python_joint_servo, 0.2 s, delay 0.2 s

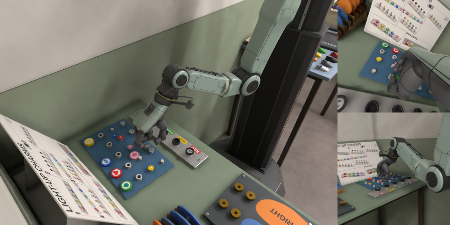R joints 22 9 106 8 -79 0, 607 -151 856, 4 12 -99, 95 -31 0, 8, tips 22 37 128, 24 76 130, 8 52 90, -13 48 80. Torso joints 649. Camera 1038 282 1535, -58 -48 -65, -65 76 1
arm.servo_j([0.382, 0.160, 1.858, 0.143, -1.379, -0.005])
arm.gripper.move(0.008)
arm.move_thumb(0.022, 0.037, 0.128)
arm.move_index(0.024, 0.076, 0.130)
arm.move_middle(0.008, 0.052, 0.090)
arm.move_ring(-0.013, 0.048, 0.080)
torso.move(0.649)

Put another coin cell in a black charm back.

arm.servo_j([0.374, 0.158, 1.817, 0.140, -1.335, -0.004])
arm.move_ring(-0.013, 0.049, 0.080)
